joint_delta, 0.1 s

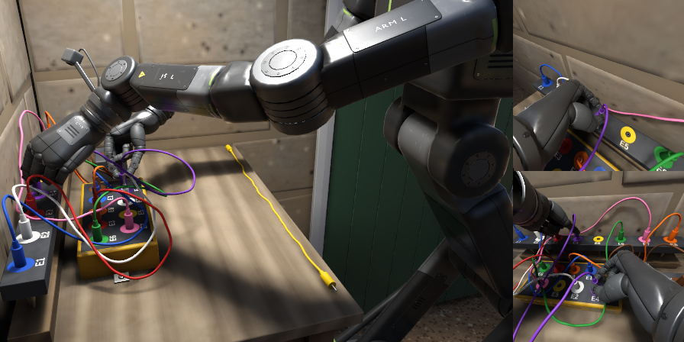R joints 24 13 -9 84 43 -58 20, 566 -126 87, 5 64 -76, 100 -5 2, 1, tips 16 37 124, 16 60 125, 7 45 63, -10 43 56, -22 42 51. L joints 65 -7 -71 42 8 -67 128, 695 -21 136, 50 -33 -80, -54 -84 0, 2, tips 15 -35 124, 16 -58 126, 7 -45 63, -10 -43 56, -22 -41 51. Torso joints 370. Base. Camera 465 724 460, -18 -90 -41, -98 19 2

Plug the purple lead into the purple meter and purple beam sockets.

R495500502496506509491499t503533483i507467482m500500501r499500501l501499501 L500497503488511509495499t505465483i508535481m500500501r500501501l500500501 B500500500
